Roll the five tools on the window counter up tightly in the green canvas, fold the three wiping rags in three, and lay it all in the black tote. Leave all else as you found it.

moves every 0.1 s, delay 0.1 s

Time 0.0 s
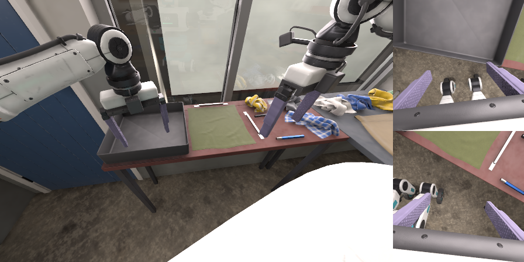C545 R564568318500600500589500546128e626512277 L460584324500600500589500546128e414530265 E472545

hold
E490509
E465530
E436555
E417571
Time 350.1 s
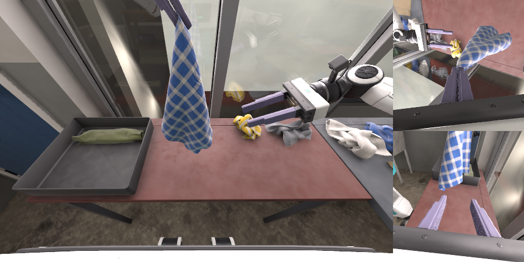C548 R539569323409542501501500600056e632544254 L497514321550583525418554482002e404500283 E500549

hold
hold
hold
hold
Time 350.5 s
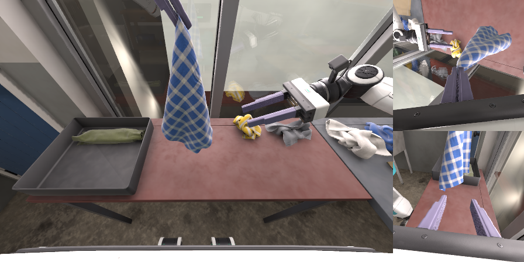C548 R539569323409542501501500600056e632544254 L497514321550583525418554482002e404500283 E500549

hold
hold
L500500499503506503500e501497499
L500500498506512505500
L500500497507513505500
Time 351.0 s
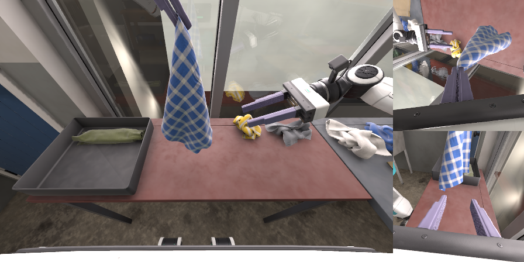C548 R539569323409542501501500600056e632544254 L497514321549584524417553486002e405500283 E500549

L500500498507513505500
L501500498507513505500
L501500497507513505500
L500500497507513505500
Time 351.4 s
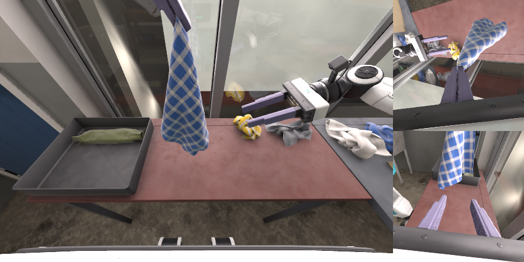C548 R539569323409542501501500600056e632544254 L497514320548585524412547508002e406500284 E500549

L499500498507513505500
L500500498507512505500
L500500497507512505500e501498499
L500500497507513505500
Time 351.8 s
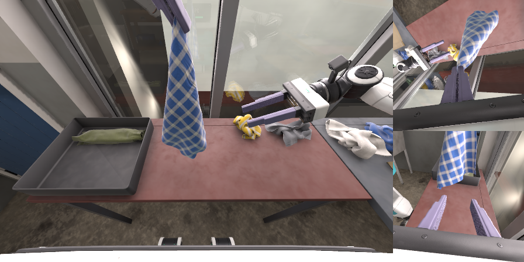C548 R539569323409542501501500600056e632544254 L497514319546586524413538530002e407500285 E500549

L500500497506513505500
L500500498506513505500
L500501498507513505500
L500500497507513504500
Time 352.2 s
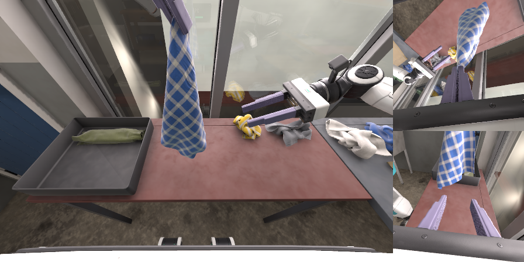C548 R539569323409542501501500600056e632544254 L497514318544587524418528550002e408500285 E500549

L500500497507513504500
L500500498507513505500
L500500498506512505500e502497499
L500499498504507503500
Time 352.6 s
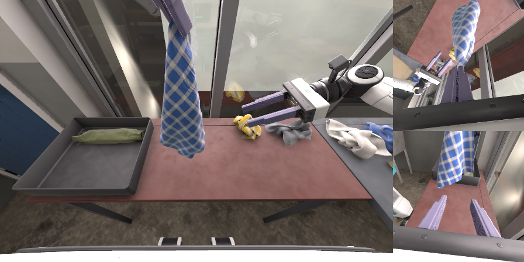C548 R539569323409542501501500600056e632544254 L497515316543587524428516568002e409501286 E500549

L500499499
hold
hold
hold
